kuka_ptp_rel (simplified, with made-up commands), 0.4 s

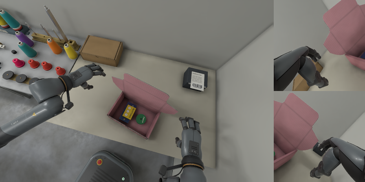R joints 1 36 -20 129 10 -55 28, 560 -181 160, 42 10 -90, 88 22 43, 72, tips 17 2 124, 28 90 125, 6 91 125, -17 91 121. L joints -5 47 -10 126 24 -47 25, 566 272 148, 39 -8 -92, -89 21 -40, 72, tips 17 -3 123, 28 -91 125, 6 -91 125, -17 -91 121. Torso joints 608. Base. Camera 410 -21 695, 35 16 -92, 51 -86 5

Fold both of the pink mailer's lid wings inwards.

R: PTP_REL {A1 0.04, A2 -0.03, A3 -0.05, A4 0.00, A5 -0.06, A6 -0.05, A7 0.02}
R: GRIP(71.9)
L: PTP_REL {A1 -0.18, A2 -0.12, A3 0.00, A4 1.63, A5 -0.82, A6 -0.88, A7 0.56}
L: GRIP(71.2)
